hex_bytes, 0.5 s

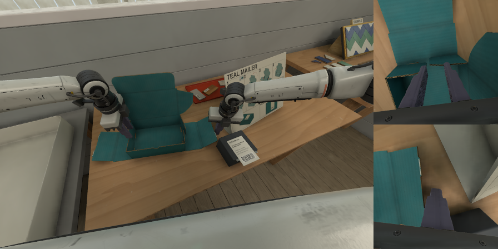R 151 516 359, -2 99 13, 100 3 -7, 0. L -257 457 320, -1 99 10, -15 -10 98, 35. Base. Head -8 52. Camera 1339, 0 79 62, 100 0 0

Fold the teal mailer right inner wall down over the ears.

7BD4EB6EBC0B7FC813FFF7FC8018057EE7FB7FBB83800800800800800
